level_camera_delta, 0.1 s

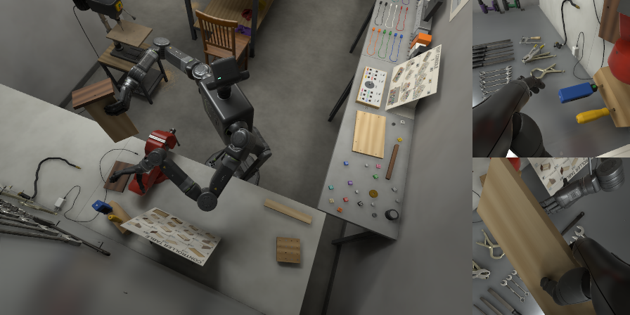R -618 949 672, -88 -1 -48, 47 19 -86, 6, tips 19 42 123, 16 66 125, 4 61 125, -12 56 121, -27 59 109. L -518 1100 333, -31 53 -79, 94 4 -34, 96, tips 15 30 112, 21 -124 112, 4 -124 113, -13 -125 109, -29 -121 89. Base. Camera 1380, -1 91 41, 100 1 0

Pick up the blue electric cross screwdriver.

R501498498500500500494t493536477i504471487m500487494r500501499l500501500 L501500498500500500500t500500500i500501499r500500500l500500500 B507479480
